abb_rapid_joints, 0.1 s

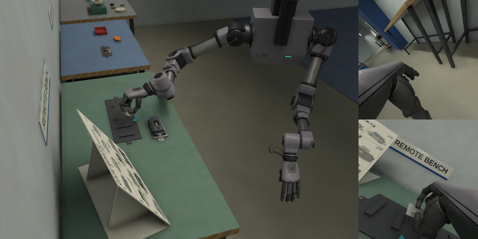R joints -4 63 94 -2 -65 90, 485 -715 861, 33 -38 -86, 33 -81 49, 2, tips 15 33 109, 22 56 110, 5 45 64, -12 42 57, -27 39 53. L joints 27 -14 65 163 55 -172, 623 26 596, 0 0 -100, -100 -1 0, 96, tips 15 12 123, 26 -105 124, 5 -106 125, -16 -106 122, -40 -102 103. Torso joints 277. Base. Camera 1681 -324 1673, -82 -10 -57, -12 99 0
T_ROB_R: MoveAbsJ [-4.0,63.3,94.4,-2.1,-64.9,90.0], vmax, fine, tool0;
T_ROB_R: g_MoveTo 2.2;
T_ROB_R: Set_thumb [15.1,33.2,108.9];
T_ROB_R: Set_index [21.7,56.1,109.8];
T_ROB_R: Set_middle [5.0,44.7,64.3];
T_ROB_R: Set_ring [-11.7,41.9,57.3];
T_ROB_R: Set_little [-27.5,39.1,52.5];
T_ROB_L: MoveAbsJ [26.7,-13.8,64.7,163.1,55.3,-172.5], vmax, fine, tool0;
T_ROB_L: g_MoveTo 96.0;
T_ROB_L: Set_thumb [15.0,12.0,123.1];
T_ROB_L: Set_index [25.9,-105.4,124.4];
T_ROB_L: Set_middle [5.0,-106.2,125.3];
T_ROB_L: Set_ring [-16.1,-106.3,121.7];
T_ROB_L: Set_little [-39.7,-102.0,103.2];
Set_torso [277.3];
Set_base [0.0,0.0,0.0];

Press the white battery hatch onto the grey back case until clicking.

T_ROB_R: MoveAbsJ [9.6,51.1,98.4,-1.8,-81.2,75.8], vmax, fine, tool0;
T_ROB_R: g_MoveTo 0.0;
T_ROB_R: Set_thumb [15.8,38.0,107.0];
T_ROB_R: Set_index [21.7,51.3,107.1];
T_ROB_R: Set_middle [5.0,44.7,64.2];
T_ROB_R: Set_ring [-11.5,41.6,57.5];
T_ROB_R: Set_little [-27.2,38.6,53.0];
T_ROB_L: MoveAbsJ [26.9,-13.8,64.4,163.1,55.2,-172.4], vmax, fine, tool0;
Set_base [0.1,0.0,0.0];
